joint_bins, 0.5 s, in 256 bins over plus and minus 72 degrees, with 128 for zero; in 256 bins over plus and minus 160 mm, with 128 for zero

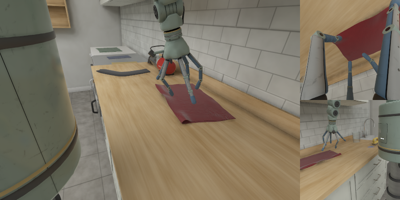R joints 3 19 26 23 -91 8 78, 485 -272 1015, 17 -25 -95, 69 -67 29, 90, tips 0 -51 192, 138 -45 166, 30 42 192, -30 41 192, -137 -44 167. Torso joints 412. Camera -98 -367 1261, 82 33 -47, 39 -92 3

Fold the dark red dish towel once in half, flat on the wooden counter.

123 124 126 131 152 129 100 127 128 128 128 128 128 128 128 128 128 128 128 128 128 128 128 128
